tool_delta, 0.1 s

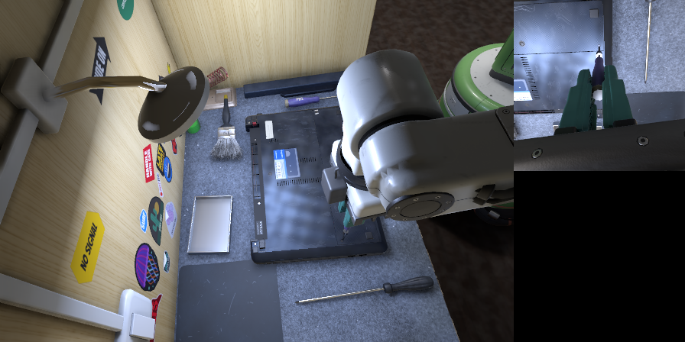R 89 450 204, 0 100 0, 19 0 -98, 13. Camera 1353, -9 84 53, 99 11 0

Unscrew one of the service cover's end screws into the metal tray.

R500500499500500561491
